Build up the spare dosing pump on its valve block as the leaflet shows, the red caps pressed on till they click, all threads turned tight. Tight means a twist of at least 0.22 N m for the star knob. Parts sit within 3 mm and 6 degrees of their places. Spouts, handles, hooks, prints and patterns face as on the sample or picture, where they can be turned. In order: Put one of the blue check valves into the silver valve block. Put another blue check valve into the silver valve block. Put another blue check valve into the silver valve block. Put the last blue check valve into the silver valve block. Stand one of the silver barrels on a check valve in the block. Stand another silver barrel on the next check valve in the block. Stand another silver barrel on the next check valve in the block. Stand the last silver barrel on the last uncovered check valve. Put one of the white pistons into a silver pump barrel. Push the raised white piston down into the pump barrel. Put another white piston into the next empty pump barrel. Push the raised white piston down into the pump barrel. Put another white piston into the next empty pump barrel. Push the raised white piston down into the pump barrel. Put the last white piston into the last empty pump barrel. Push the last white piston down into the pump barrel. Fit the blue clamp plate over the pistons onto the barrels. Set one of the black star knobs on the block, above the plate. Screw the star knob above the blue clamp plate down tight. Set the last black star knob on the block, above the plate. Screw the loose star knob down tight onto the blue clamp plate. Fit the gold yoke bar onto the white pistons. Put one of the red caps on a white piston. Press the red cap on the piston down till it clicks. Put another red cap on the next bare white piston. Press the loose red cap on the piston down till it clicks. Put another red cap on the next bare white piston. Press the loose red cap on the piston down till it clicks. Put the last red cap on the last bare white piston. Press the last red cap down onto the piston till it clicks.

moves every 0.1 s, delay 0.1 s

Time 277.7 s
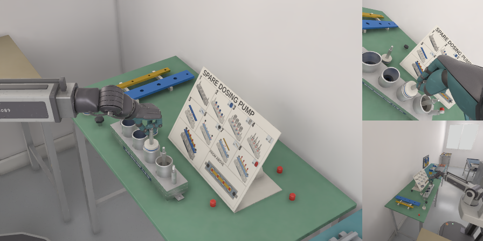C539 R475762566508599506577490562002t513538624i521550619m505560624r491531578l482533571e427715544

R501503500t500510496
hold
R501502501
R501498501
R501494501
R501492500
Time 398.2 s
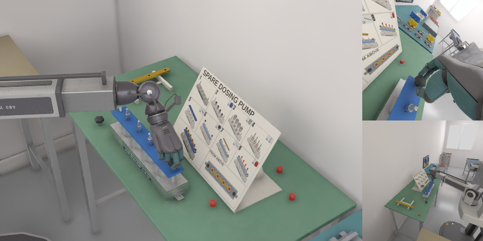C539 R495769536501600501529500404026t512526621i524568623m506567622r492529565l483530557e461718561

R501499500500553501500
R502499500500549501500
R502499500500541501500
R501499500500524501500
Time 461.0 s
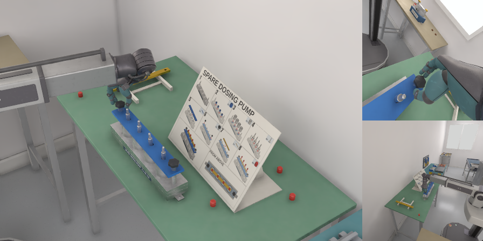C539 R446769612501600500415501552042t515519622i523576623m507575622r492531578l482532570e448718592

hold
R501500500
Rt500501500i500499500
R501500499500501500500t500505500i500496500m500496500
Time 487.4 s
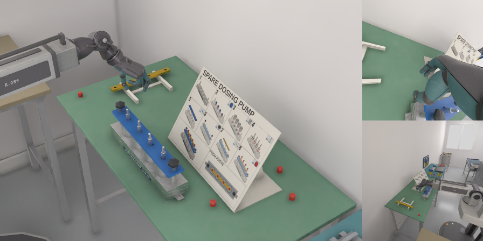C539 R459767635500600500600500500050t514515622i524580623m506580623r492532578l482532570e411717616

R501505517501481500500
R501505516501481500500
R500505517501482500500
R500505517500482500500
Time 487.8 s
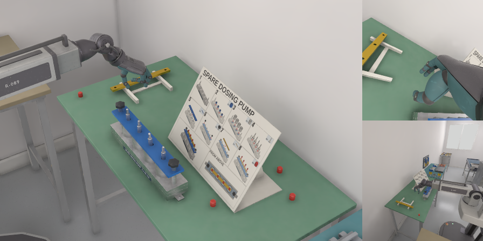C539 R459770643500600500595500531050t514515622i524580623m506580623r492532578l482532570e414719616

R501505517500481500500
R501505517501481500500
R501505516501481500500
R501505516500482501500
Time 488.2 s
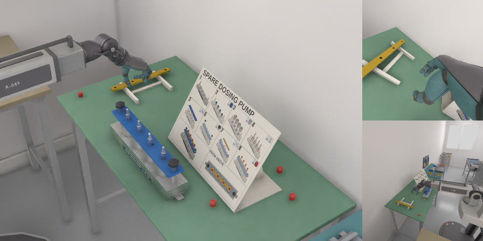C539 R459772651500600500582500557050t514515622i524580623m506580623r492532578l482532570e418721617

R501505517500482501500
R501505517501481500500
R500505517501481500500
R500505517500481500500
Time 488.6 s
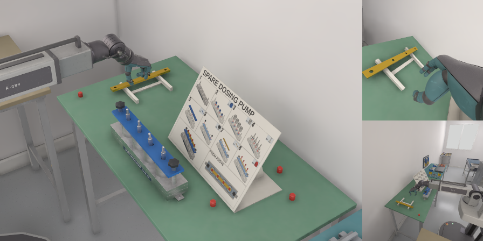C539 R458774659500600500563500577050t514515622i524580623m506580623r492532578l482532570e424723620

R501505517500481500500
R501505517500481500500
R500504517501481501500
R501504517501482501500
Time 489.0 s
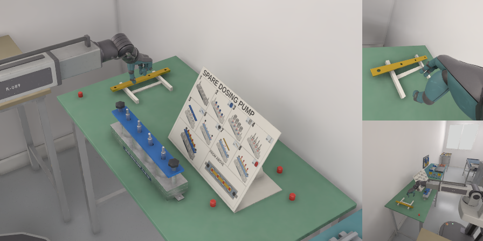C539 R458777666500600500538500592050t514515622i524580623m506580623r492532578l482532570e431724625

R501505516500482500500
R500506516500481500500
R500505517500481500500
R501505517500481500500
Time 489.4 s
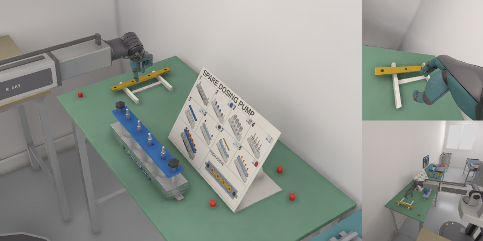C539 R458779673500600500515500599050t514515622i524580623m506580623r492532578l482532570e437726629

R501505517500481500500
R501505517500482501500
R500506517500482501500
R500506516500481500500
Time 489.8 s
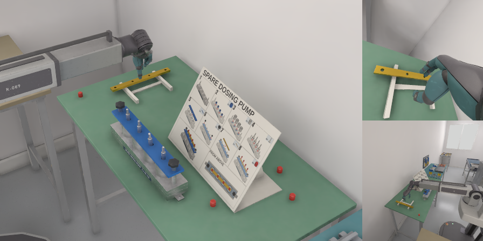C539 R458781682500600500483500598050t514515622i524580623m506580623r492532578l482532570e447728640

R501506516501481500500
R501506516500482501500
R501506515500484501500
R501507513500485500500
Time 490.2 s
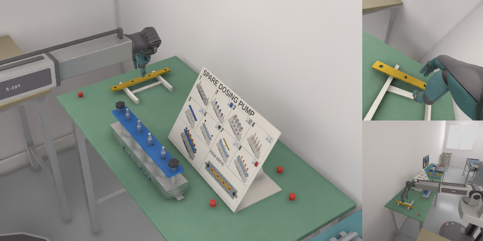C539 R458784688499600500459500591050t514515622i524580623m506580623r492532578l482532570e452730648

R500508511500488500500
R500508510500492500500
R501509506500496500500
R501509503
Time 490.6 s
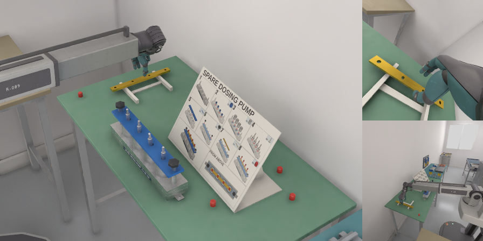C539 R458788693500600499445500584050t514515622i524580623m506580623r492532578l482532570e457734657

R501506500
hold
hold
hold
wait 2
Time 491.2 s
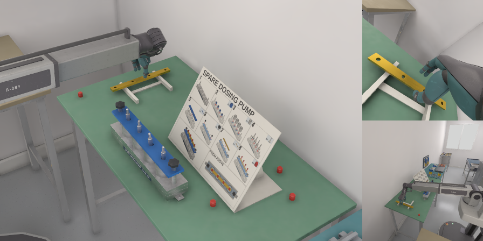C539 R458789693500600500445500584050t514515622i524580623m506580623r492532578l482532570e457736657

R500499499
hold
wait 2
R500504499t501503500i500496500m500496500
R500508498t501506500i500492500m500492500
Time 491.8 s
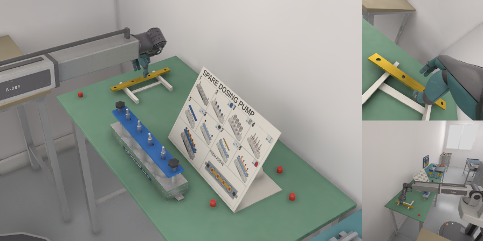C539 R458789693500600500445500584050t514515622i524580623m506580623r492532578l482532570e457736657

R500511498t500509500i500490500m500490500
R500512498t500509500i500489500m500489500
R500512499t500507500i500489500m500489500
R500510499t500507500i500490500m500494500
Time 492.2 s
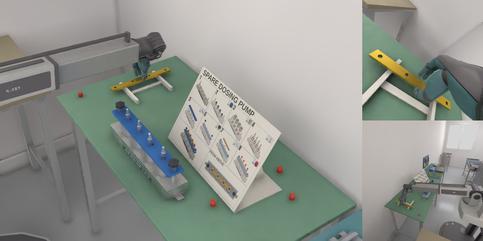C539 R457794693500600500445500584029t515524622i524568623m506568623r492532578l482532570e457740656

R501506499t500508500i500495500m500494500
R501503499t500505498m500496498
Rt502518493i498491498m500489495r500499497l501500498
Rt504530486i497484495m499483492r500499496l502499496
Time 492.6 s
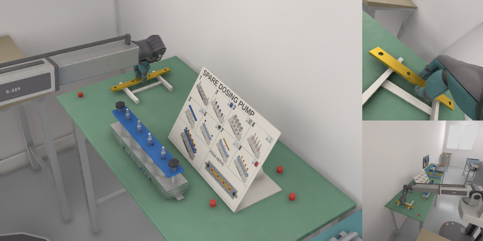C539 R457797693500600500445500584021t515528622i524563623m506563623r492532578l482532570e457742656

Rt505534483i497482494m499482491r500499496
Rt505535483i498481494m499480491r500499496l502499496
Ri498480494r500499496l501500496
Rr500499496l501499496
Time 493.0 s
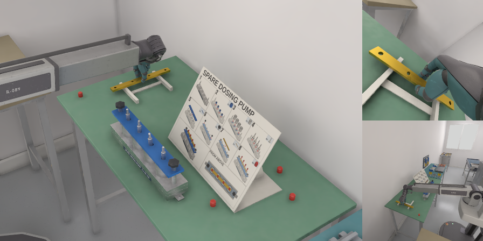C539 R457797693500600500445500584018t517529622i525561623m511562623r492530573l483531564e457742656

Ri496481494r500499496l501499496
Rt503531486i496486495m494484492r500499496l501500496
Rt502526490i497489497m495487494r500499496
Rt502521492i498491497m496489495r500499496
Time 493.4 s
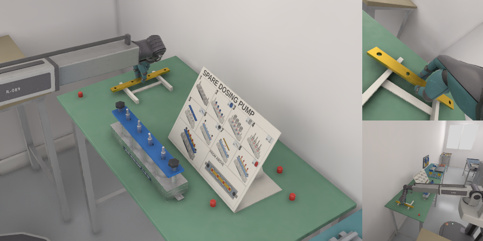C539 R457797693500600499445500584018t515528622i524561623m507561623r492529569l484530560e457742656

R501501500t503520493i499492498m499489496r500500496l501499504
hold
Rm500490496
Rl501500504
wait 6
R501494499
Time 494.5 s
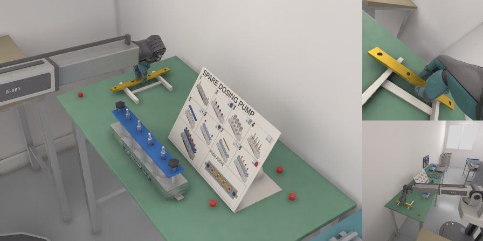C539 R457797693500600500445500584019t515527622i524561623m507561623r493529567l483529562e457742656

R501486499501501500500
R501474500501505500500
R500464499500510500500
R500455498500513500500
